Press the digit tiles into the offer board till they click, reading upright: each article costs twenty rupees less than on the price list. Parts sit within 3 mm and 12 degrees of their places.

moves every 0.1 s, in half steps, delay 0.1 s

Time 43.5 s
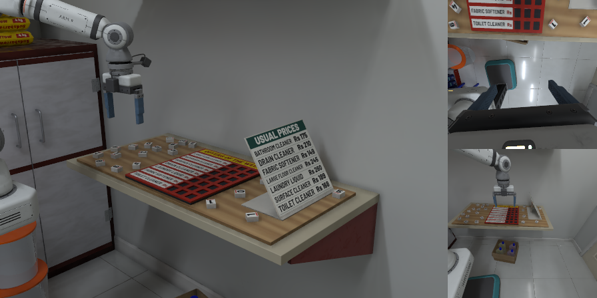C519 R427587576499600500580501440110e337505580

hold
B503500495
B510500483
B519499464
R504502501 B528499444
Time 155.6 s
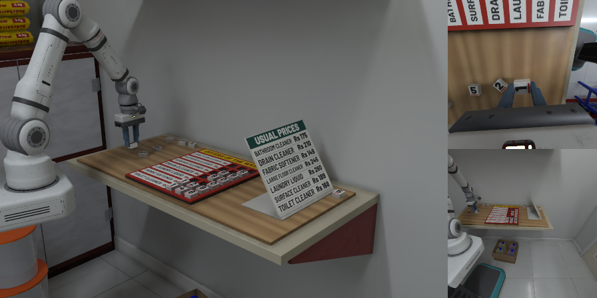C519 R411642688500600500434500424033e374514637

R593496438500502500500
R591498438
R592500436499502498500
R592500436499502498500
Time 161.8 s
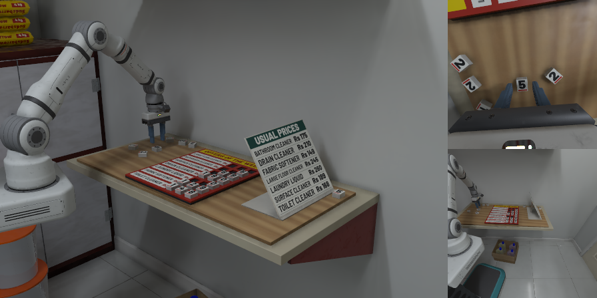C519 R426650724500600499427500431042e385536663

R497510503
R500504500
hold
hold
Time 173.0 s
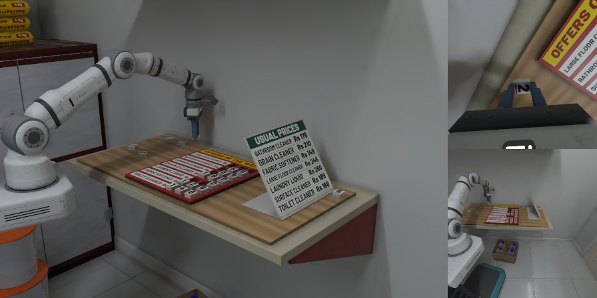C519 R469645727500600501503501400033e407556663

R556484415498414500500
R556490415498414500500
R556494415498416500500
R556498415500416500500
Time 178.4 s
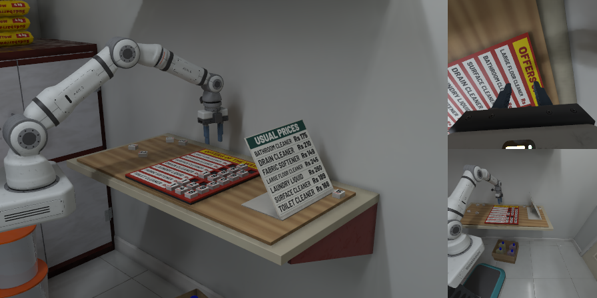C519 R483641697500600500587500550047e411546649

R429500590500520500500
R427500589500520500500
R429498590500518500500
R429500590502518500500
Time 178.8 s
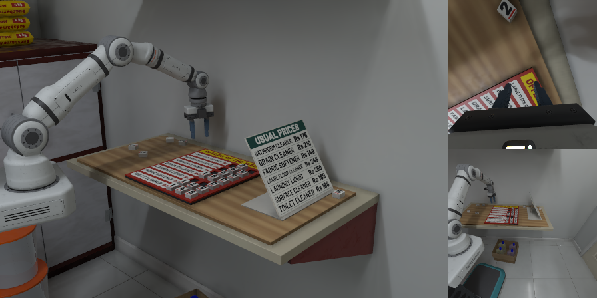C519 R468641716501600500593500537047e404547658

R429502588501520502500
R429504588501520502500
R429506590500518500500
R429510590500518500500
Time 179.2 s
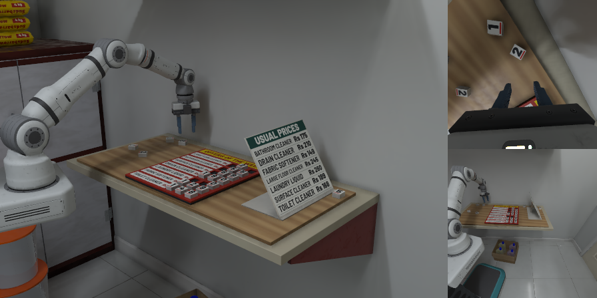C519 R454642734500600500597500524047e397552668

R429516588500520500500
R435530579502518500500
R445540567502514500500
R464540545502510500500
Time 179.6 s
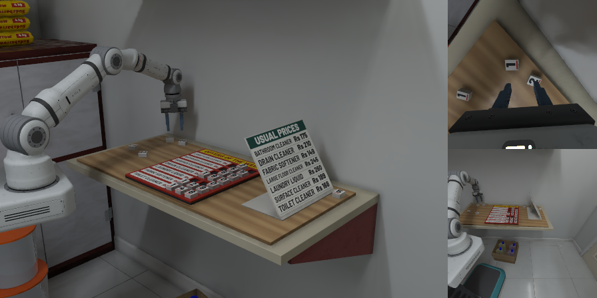C519 R440646752500600500599500511047e392561678

R481532526
R491518510
R497508503
R500504500
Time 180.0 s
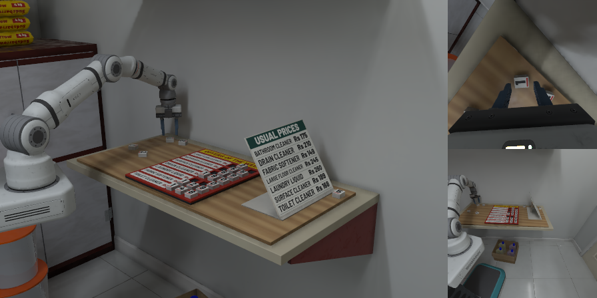C519 R436652757500600500600500508047e391565680

hold
hold
hold
R498514500500502500500
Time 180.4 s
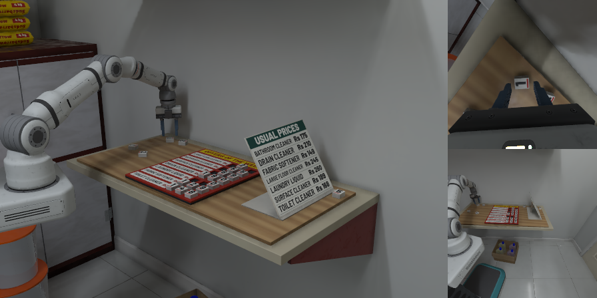C519 R436652757500600500600500508047e391565680

R498528501500504500500
R498528501
R500514502500500500477
R500506500
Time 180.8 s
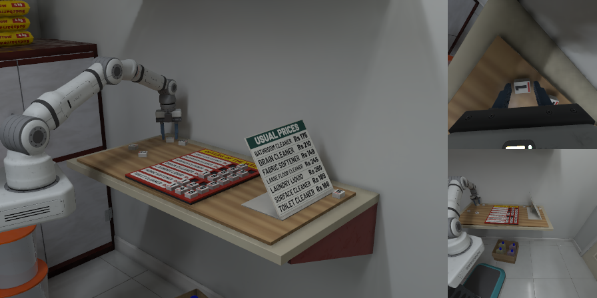C519 R436657757500600500600500506046e391567681

hold
R500502500
hold
hold
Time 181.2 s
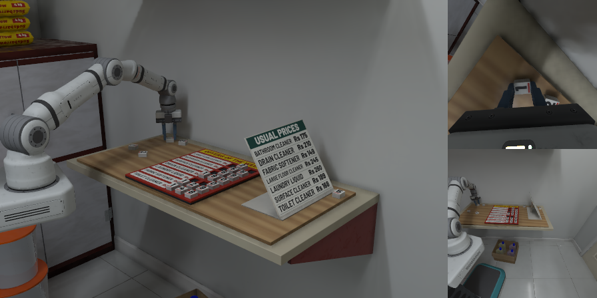C519 R436657757500600500600500506033e391568681

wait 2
R500480500
R503458497500504500500
R514440477500516500500
R528440451500532500500
R545450427500550500500
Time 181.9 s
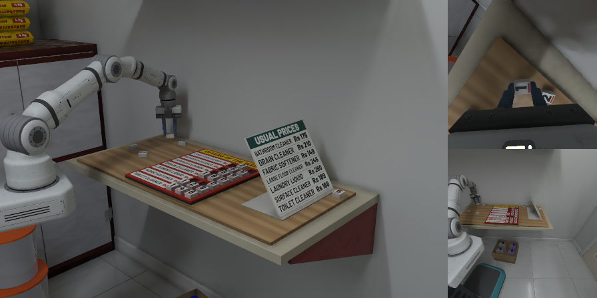C519 R438649754500600500600500499033e392560677

R555462410500562500500
R561476404500568500500
R561482402500568500500
R559490401500568500500
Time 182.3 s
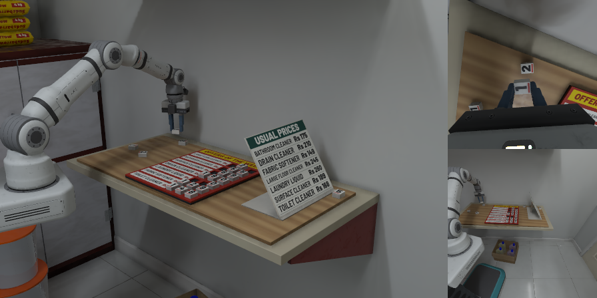C519 R449642736500600500590500456033e396548666

R559492403500568500500
R559494403500568502500
R561496404500568502500
R561498402500568500500
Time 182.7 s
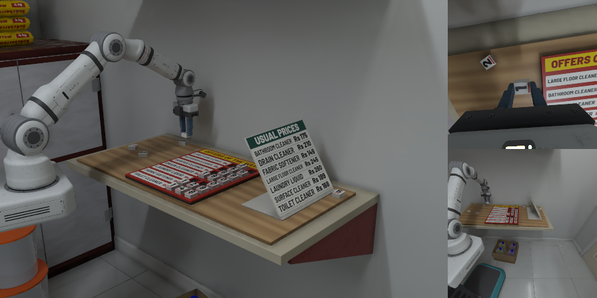C519 R461641716500600500559501419033e402542655

R559500401498568500500
R559500403498566500500
R559500403500566500500
R561500404500568500500
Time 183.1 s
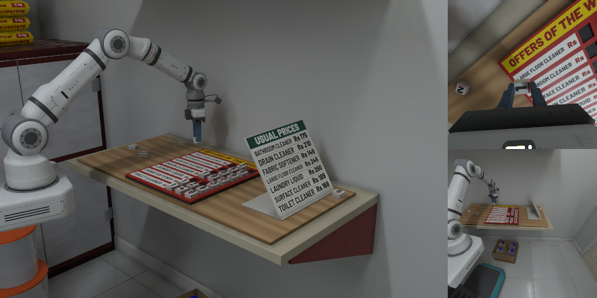C519 R473641696500600500514500401033e407539645

R559502401500568500500
R561508404500568500500
R561512404500568500500
R557520409498564500500
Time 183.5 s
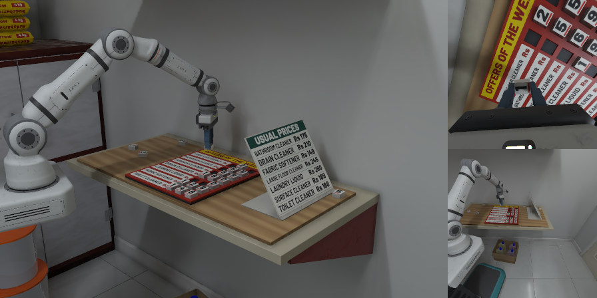C519 R485642676499600501466500406033e414540636

R549528417498558500500
R538532435500544498500
R527528455500530498500
R514526477500516500500
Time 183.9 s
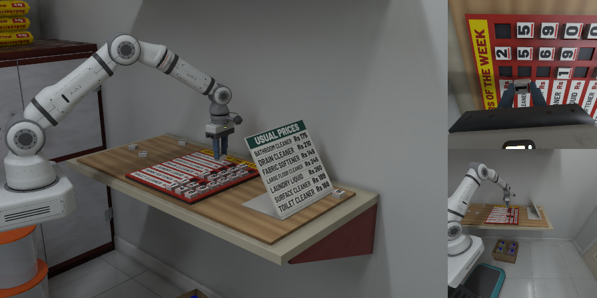C519 R495647660500600500434500425033e419544630

R506522493
R500516500
R498508501
hold
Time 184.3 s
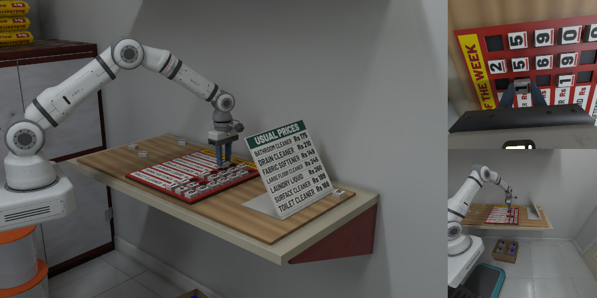C519 R496652658500600500430500428033e421545630

hold
R500500500
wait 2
R500506500
R500512498
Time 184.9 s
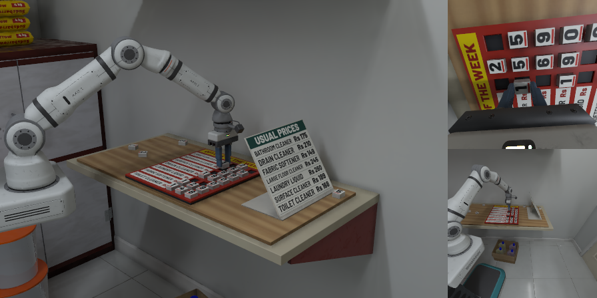C519 R496652658500600500431500428033e421546630

R500524498
R500530500
R500534500
R500538502
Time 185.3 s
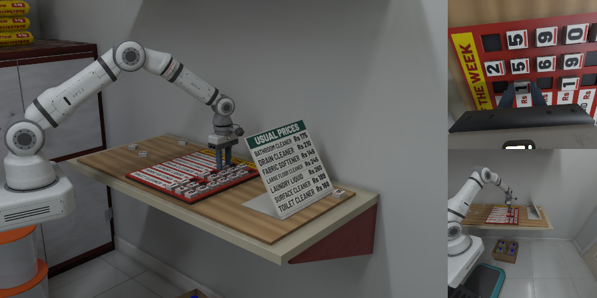C519 R496655658500600500431500428033e422548630

R500520502
R500500502
R500496502
hold
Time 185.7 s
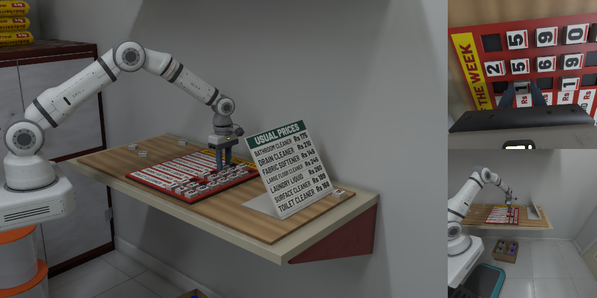C519 R496655658500600500431500428033e422547630

hold
R500496502500500500510
R500498502500500500506
hold
hold
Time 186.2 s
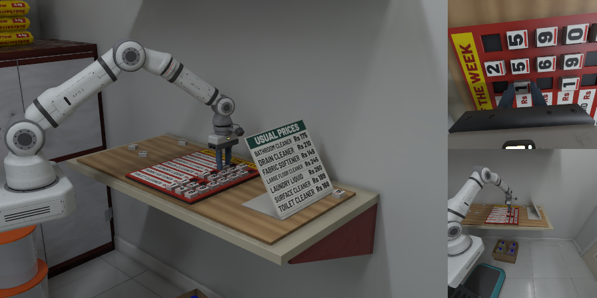C519 R496655658500600500431500428038e422547630

R500496500
R499492498
R499476498
R496460501
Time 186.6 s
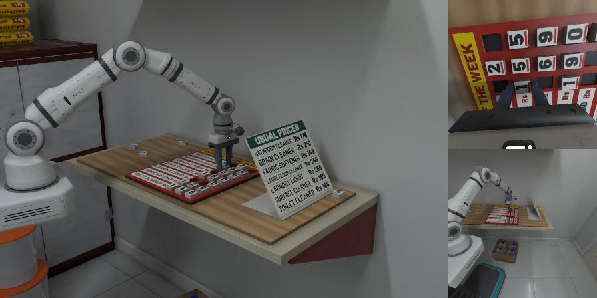C519 R496654658500600500431500428039e421546630

R478450513500494500503
R452452527500488500500
R428462542500482500500
R413474551500478500500
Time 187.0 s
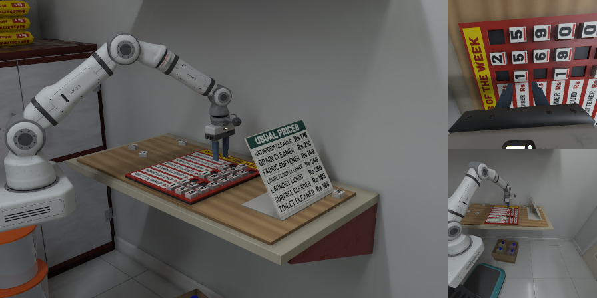C519 R490644662500600500435500424042e414538631

R406488555500474500500
R406492557500474500500
R406496555500476500500
R406496555500476500500
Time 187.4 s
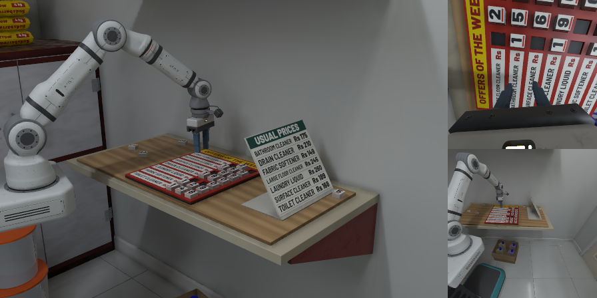C519 R471641673500600500449500414042e402529635

R406498555500474502500
R406500555500474502500
R406502555500476500500
R404502555502476500500
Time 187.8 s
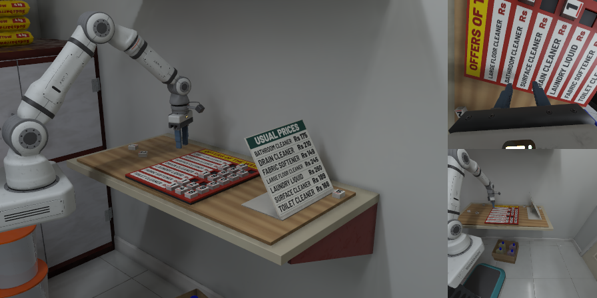C519 R451641685500600499465500406042e392525640

R406502557502474500500
R406504555500474502500
R406510555500476502500
R406516555500476502500
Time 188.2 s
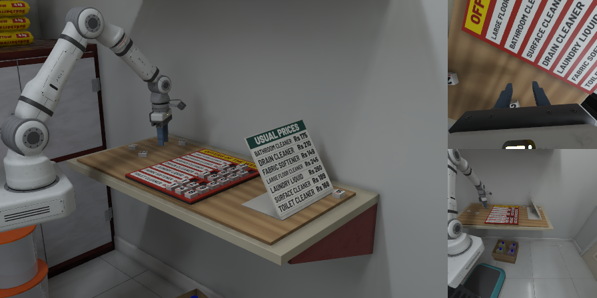C519 R432642697500600500483500401042e383522645

R416528549500478500500
R430540543502482500500
R452540529502488500500
R473530518502492500500
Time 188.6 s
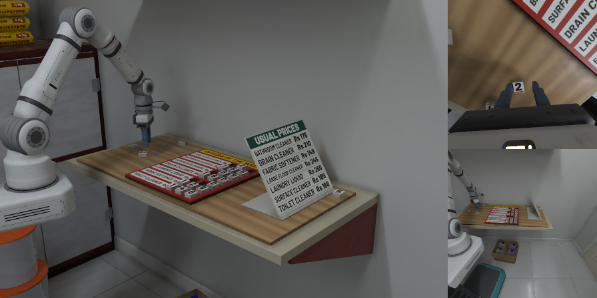C519 R416649706500600500497500400042e379524652

R488518505
R496510501
R500504500
hold
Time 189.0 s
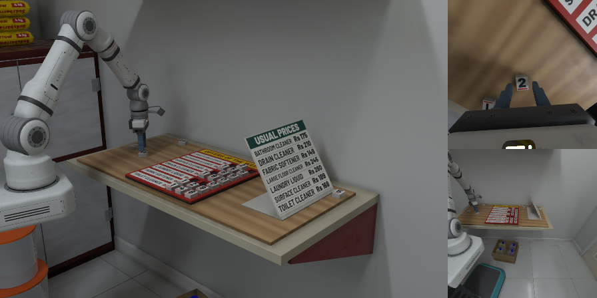C519 R414652708500600500500500400042e379526654

hold
hold
R500514500
R500528500
R500528500
